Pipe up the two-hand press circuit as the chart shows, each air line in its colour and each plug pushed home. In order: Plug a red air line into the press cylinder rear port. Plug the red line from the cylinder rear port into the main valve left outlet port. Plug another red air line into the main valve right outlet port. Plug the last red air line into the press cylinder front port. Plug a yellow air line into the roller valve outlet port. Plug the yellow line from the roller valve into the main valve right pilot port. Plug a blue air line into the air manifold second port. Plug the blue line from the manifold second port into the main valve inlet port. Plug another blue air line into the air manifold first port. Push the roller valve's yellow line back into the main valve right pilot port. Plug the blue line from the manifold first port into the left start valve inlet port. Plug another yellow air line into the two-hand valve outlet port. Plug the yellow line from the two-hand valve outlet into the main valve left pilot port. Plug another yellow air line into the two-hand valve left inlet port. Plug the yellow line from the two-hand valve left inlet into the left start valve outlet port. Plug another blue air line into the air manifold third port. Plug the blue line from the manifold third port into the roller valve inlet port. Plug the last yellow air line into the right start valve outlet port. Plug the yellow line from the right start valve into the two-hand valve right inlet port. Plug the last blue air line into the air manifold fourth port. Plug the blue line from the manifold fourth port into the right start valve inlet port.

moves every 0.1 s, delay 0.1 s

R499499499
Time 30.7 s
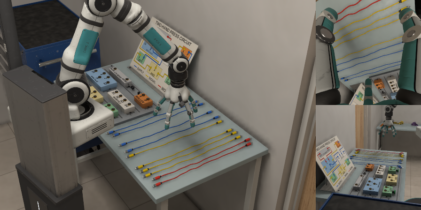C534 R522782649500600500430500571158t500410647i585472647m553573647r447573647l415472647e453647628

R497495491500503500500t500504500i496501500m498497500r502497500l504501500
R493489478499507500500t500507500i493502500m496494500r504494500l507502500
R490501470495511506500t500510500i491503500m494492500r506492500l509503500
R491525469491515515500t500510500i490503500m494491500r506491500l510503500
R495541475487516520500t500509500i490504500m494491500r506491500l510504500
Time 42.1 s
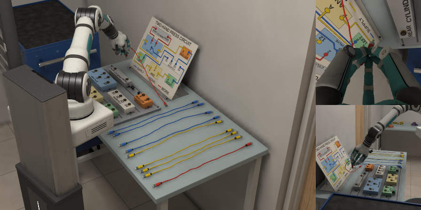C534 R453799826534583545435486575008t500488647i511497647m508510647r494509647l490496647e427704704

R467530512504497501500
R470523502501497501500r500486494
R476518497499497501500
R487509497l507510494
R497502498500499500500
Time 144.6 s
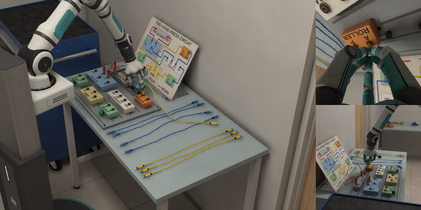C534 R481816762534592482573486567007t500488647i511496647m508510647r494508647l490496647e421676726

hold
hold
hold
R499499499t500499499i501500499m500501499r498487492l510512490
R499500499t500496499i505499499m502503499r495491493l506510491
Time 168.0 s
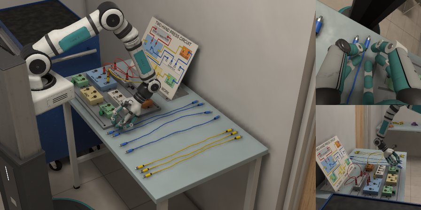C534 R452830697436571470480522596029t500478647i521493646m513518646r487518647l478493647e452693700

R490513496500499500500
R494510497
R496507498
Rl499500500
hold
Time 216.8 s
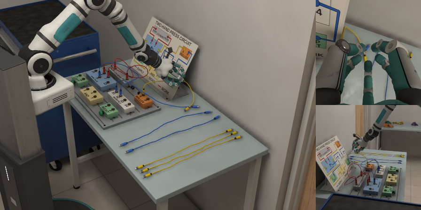C534 R530803755573567510493523403028t500478646i521493647m513518647r486518647l478493647e435680715

R502538500501524502500
R502537500501520503500
R501532499500512503500
R501522499
R500509499500501500500
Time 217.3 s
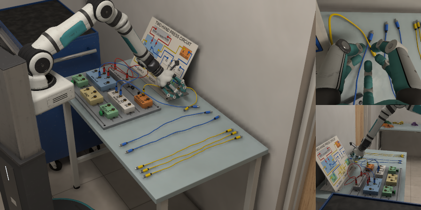C534 R531823754569571486460522411028t500478646i521493647m513518647r486518647l478493647e440697724

hold
hold
hold
hold
hold
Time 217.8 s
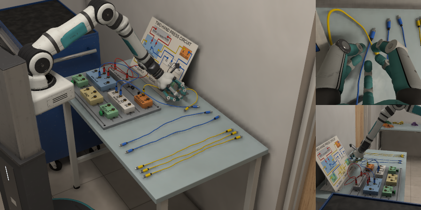C534 R531824754570570486460522411028t500478646i521493647m513518647r486518647l478493647e440698724

hold
hold
hold
hold
R508504496500497500500
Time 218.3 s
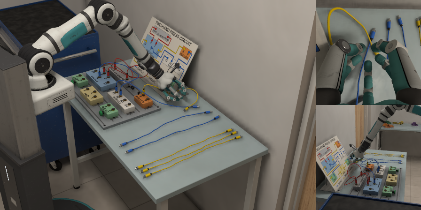C534 R531824754570570486460522411028t500478646i521493647m513518647r486518647l478493647e440698724

R516508492500494501500
R519509490500493501500
R519508491500493500500
R518509491500493500500
R518508492501493500500
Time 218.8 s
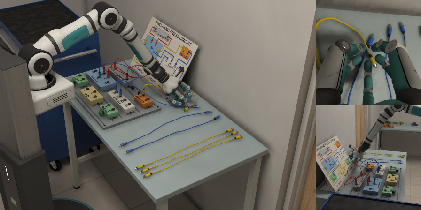C534 R540829751570571493470521407028t500478646i521493647m513518647r486518647l478493647e446703719

R514510494
R510511498
R505510499r500501500
R502508499
R501504499r497504502
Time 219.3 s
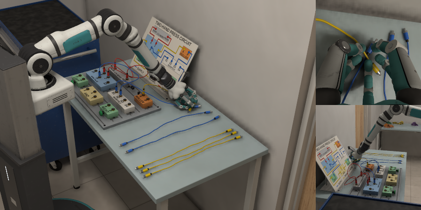C534 R546834749570571497474522406026t500478646i521493647m513518647r489516645l480493646e449709718

Rr496504502
Rl496501501
Rr495505503
Rr494505503l495501502
Rr494506504l494500502
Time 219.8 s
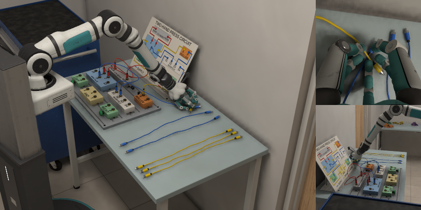C534 R546834749570571498474522406026t500478646i521493647m513518647r489516645l481493645e449709718

R501502498t500502500i498501500m498498500r497502503l498501502
R505503496t500506500i494502500m496495500r501498502l503502501
R507503494t500509500i491503500m494492499r503494501l506503501
R504503496t500510500i490503500m496495499r504493501l508503501
R500503498t500505500i494502500m496495499r501498501l503502501
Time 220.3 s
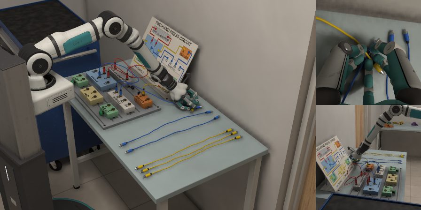C534 R548835748570571497474522406014t500484647i516495647m509513647r493512645l486495646e450710717

R498502499t500503500i496501499r500499501l502501500
R497502499t500508495i489504493m492490494r504493495l509504494
R496503499t500515491i480506487m487483487r510485489l518507488
Rt500516490i478507485m486481485r512483486l520508486
Ri481506486m487483486l518507487
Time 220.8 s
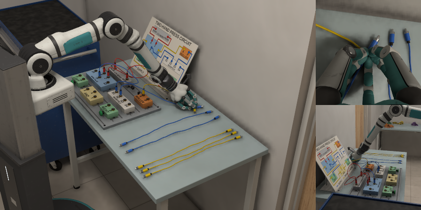C534 R548836748570571498474522406003t500490646i509497645m506508646r495507644l492497645e450711717

R498501499i482506487r510485488
Rt500513492i483506488m488484487r510486489l517506488
R498499499m488485487
R498494499r509486489
R499484499t500512493i484505490m489486489r509487490l515506490
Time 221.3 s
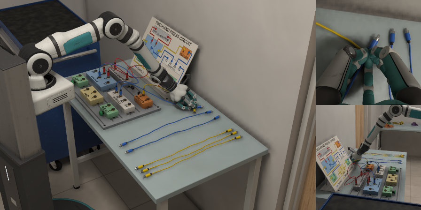C534 R547836748570571497474522406003t500490645i508497645m506508645r495507645l492497645e450710717

R499470500t500508496i490503494m493491493r505492494l510504494
R499465499t500505498i494502497m495494496r503495497l506503497
R499478499t500505497i493502496l506503496
R500493499i493502496
Rt500500501i501500501m500499501r500501502l498500501
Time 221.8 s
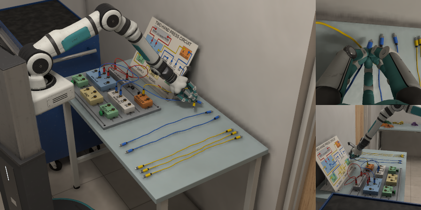C534 R547824748570571498474522406004t500490646i509497646m506509646r494508645l490497646e448701716

Rt500503498i496501498m497496497r502498498l504501498
Rt500508496i490503494m494491494r506493495l510503495
Rt500501499i499500500m499499499r501500500l501500500
R498499499r500501501
hold
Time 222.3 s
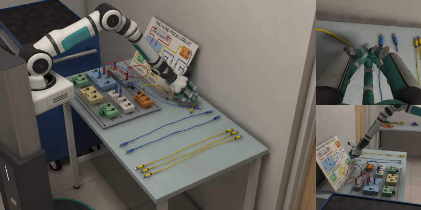C534 R547824748570571497474522406006t500489647i510497647m507510647r494509646l490497646e448701716

Rr500499500l501500500
R499499500t500502500
hold
hold
R499491495500497500500t500499499i502499499m501501499r499501499l499500499
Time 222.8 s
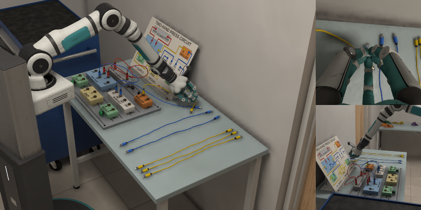C534 R547824748570571497474522406008t500488648i511497647m507510647r493509647l489496647e447700716

R499483491500493502500t500495499i505498499m503503499r497504499l495498499
R499485491500486505500t500492499i508497499m504506499r495507499l492497499
R500493494499479508500t500491500i509497500m505507500r494508500l491497500
R500496495499476509500
R501496496499474508500
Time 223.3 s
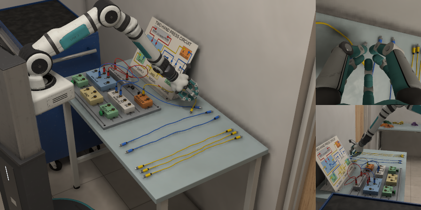C534 R547819746562577513497520402023t500480647i518494646m511516646r489516646l481494646e449692707

R500496496499471507500
R500496496500468507500
R501496496498466508500
R501497495495466508500
R500497496491468507500
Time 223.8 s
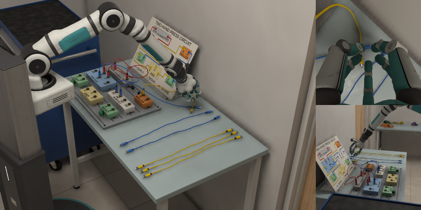C534 R547817745534585539549519415029t500478647i521493647m513518647r487518647l479493647e454696697

R500498496487469507500
R500499497483471506500
R500500498480473505500
R499500499477474503500
R499501498477477502500
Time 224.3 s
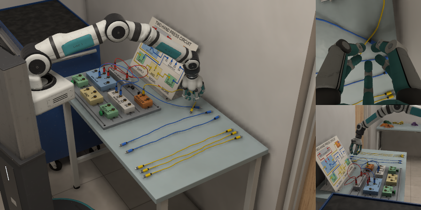C534 R546818743505598522587507450029t500478647i521493647m513518647r487518647l479493647e458710701

R498506495483485502500
R498512492490493502500
R498509494
R498503498499500500500
hold
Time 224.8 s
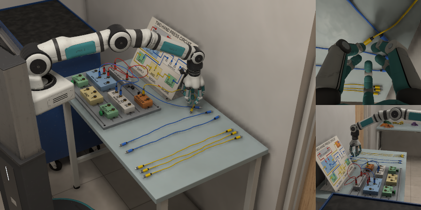C534 R546822739499600500595501467029t500478647i521493647m513518647r487518647l479493647e458720704

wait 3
R499499500
hold
hold
Rt500499500i501500500l499500500
Rt500490503i514496504m506508503r494508503l486496504
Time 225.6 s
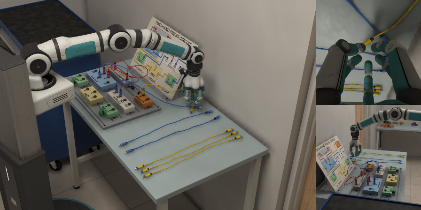C534 R546822740500600500594500467029t500478647i521493647m513518647r487518647l479493647e458720705

Rt500468506i544486506m519526506r482525506l457486506
Rt500450504i574476494m532544504r470542504l426476493
Rt500442496i574476482m534547497r468545498l426476482
Rt500461494i550484480m525534494r475535494l450484481
Rt500479494i524492486
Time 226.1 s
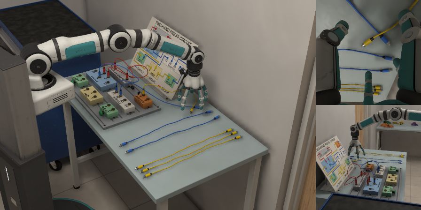C534 R546822740500600500594500467147t500416649i599468640m548566650r454564650l401468639e458720705

Ri512496491m505507497l489496491
Rt500498499i508497494l492497493
R499499500
Rt500503500m499499500r500499500
Rt500510500m497496500r502496500
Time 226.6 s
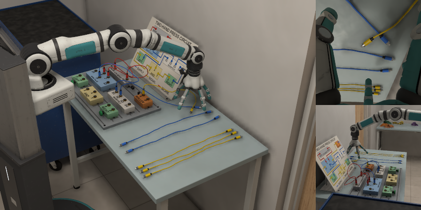C534 R546822740500600500594500467158t500410646i612464630m553572647r448573647l388463629e458721705

Rt500513500m495494500r504494500
Rt500511500m494492500r506492500
Rt500508500m494492500r506492500
Rt500506500m494491500r506491500
Rm494492500r506492500
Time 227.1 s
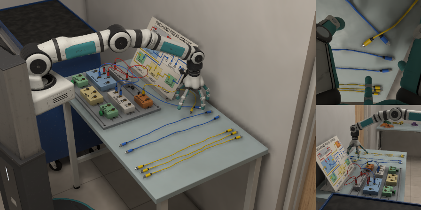C534 R546822740500600500594500467134t500426647i613463629m544561647r455562647l387463629e458721705

Rt500504500m494492500r506492500
Rt500505500m494492500r506492500
Rt500506500m494492500r506491500
Rt500507500m494492500r506491500
Rt500508500m494491500r507491500
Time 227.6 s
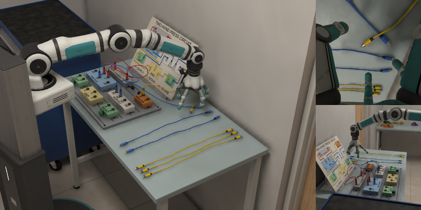C534 R546822740500600500594500467109t500434647i613463629m536550647r464549647l387463629e458721705

Rt500508500m494491500r507491500
Rt500508500m493491500r507491500
Rt500507500m493491499r507490498
Rt500508500m493490495r507490494
Rt500509500m493490491r507490490
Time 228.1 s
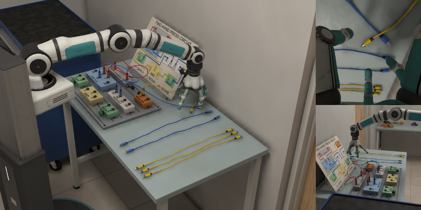C534 R546822740500600500594500467079t500446647i613463629m526536646r474535645l387463629e458721705

Rt500511500m494491489r507491489
Rt500511495m494492490r506492491
Rt500512491m494492493r506492494
Rt500511488m494491497r506491498
Rt500511490m494492499r504495499
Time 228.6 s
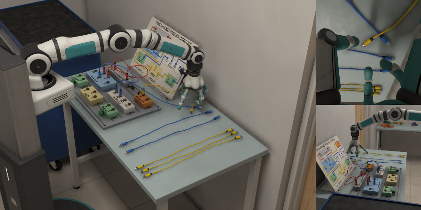C534 R546822740500600500594500467046t500463639i613463629m517523633r484522633l387463629e458721705

Rt500510494m497496500r503496500
Rt500508497m497496499r503496499
Rt500506499
Rt500505500
Rt500505500m499499500
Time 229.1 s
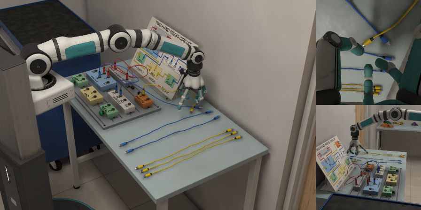C534 R546822740500600500594500467028t500475633i613463629m512517632r488517632l387463629e458721705

Rt500502500
Rt500504497i497501503m498497498r502497498l503501503
Rt500502500i501500500m500499500r500500501l499500500
Rt500502499i499500501m499498499r501499499l501500501
Rt500500501i501500499m501501501r499502501l499500499
Rt500500501r499501501
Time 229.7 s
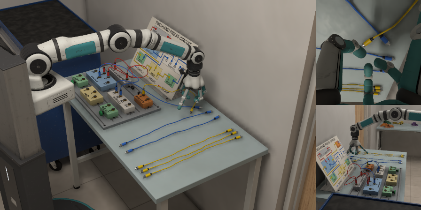C534 R546822740500600500594500467022t500480632i612464630m511515632r489515632l388464630e458721705

Ri502499498r499501501l498499498
R499509499500499500500i503499497l497499497
R498522498500498500500
R498530497500497500500
R499530497500497499500
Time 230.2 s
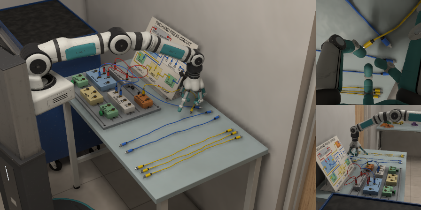C534 R545828739499600500595501469024t500480633i612464630m512516632r488516632l388464630e458728705

R499522498
R499513499
R499508500
R498508500
R499506500
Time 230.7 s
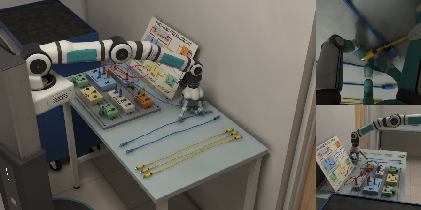C534 R546839739500600500596500471024t500480633i612464630m512516632r488516632l389464631e458736705

R499504499
R498502499
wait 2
Rt500501500i501500499m499499500r501499500l499500499
Rt500505500m497497500r503496500
hold
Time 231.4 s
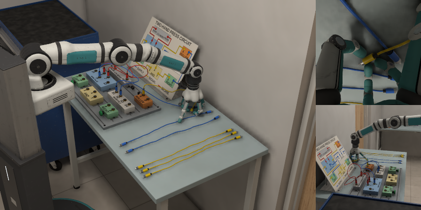C534 R546840739500600500596500471023t500481632i611464631m512516632r488516632l389464631e458737705

Rt500504500m497496500r503496500l498499498
Rt500504500m497496500r503496500
Rt500504500
Rt500501499m500499499r500499499
Rt500504498i500500499m498498498r502497498l501500500
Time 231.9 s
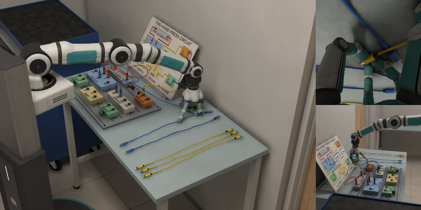C534 R546840739500600500596500471012t500487633i610464631m508511633r492512633l388464630e458737705

Rt500506496i497501503m497496496r503495496l504502504
Ri494502505l507502506
Ri493502505l507502505
Ri492502506l507502505
R499500499i494502505
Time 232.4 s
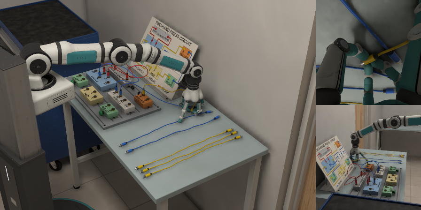C534 R545840739500600500596500471010t500487632i607465634m507511632r492511632l393465635e458737705

Ri494502505l506502505
hold
hold
Ri494502505
hold
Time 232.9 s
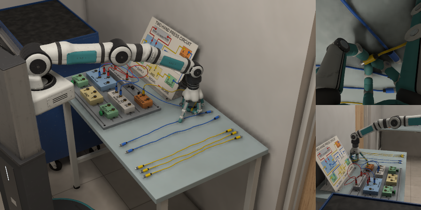C534 R545840739500600500596500471010t500487632i606466636m507511632r492511632l395466636e458737705

hold
R499499499
R499496499
R500494499
R499493499
R499492500
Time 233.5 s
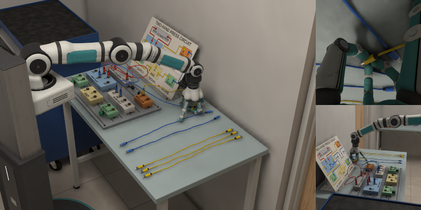C534 R546838739500600500596500471010t500487632i601467639m507511632r492511632l399467639e458734705

R499490500
R498491499
R499492499
R499492499
R499492500
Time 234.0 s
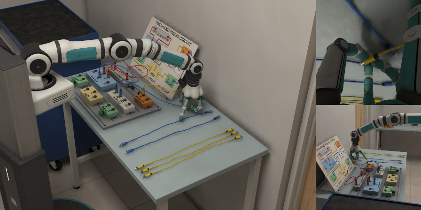C534 R546835739500600500596500471010t500487632i600468640m507511632r492511632l399467640e459730705

R499494500
hold
hold
hold
R501499489500492500500
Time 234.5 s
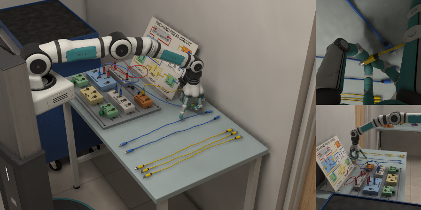C534 R546833739500600500596500471010t500487632i600468640m507511632r492511632l399467640e459729705

R504499479500485500500
R505499476500483500500
R506498477500483500500
R505499477500483500500
R505499477500483500500
